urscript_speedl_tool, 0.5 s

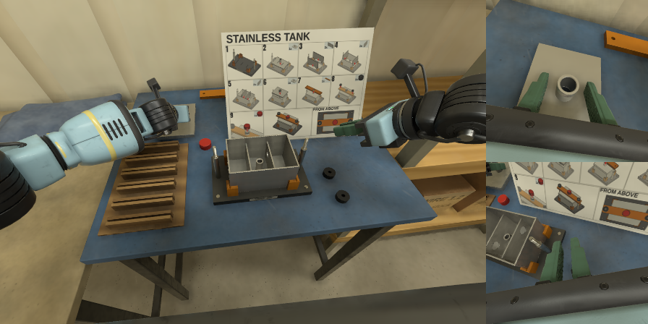R 224 316 361, -42 68 60, 82 0 58, 13. L -224 438 577, -10 58 81, 99 0 12, 53. Base. Head -5 50. Camera 466, 0 77 64, 100 0 0

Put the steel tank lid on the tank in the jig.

speedl(in_tool([0.000, 0.000, 0.000, 0.00, 0.00, 0.00]), a=5) # right
rq_move(226) # right
speedl(in_tool([-0.001, 0.000, 0.000, 0.00, 0.01, 0.00]), a=5) # left
rq_move(244) # left
set_base([0.000, 0.000, 0.000])
set_head([0.00, 0.00])
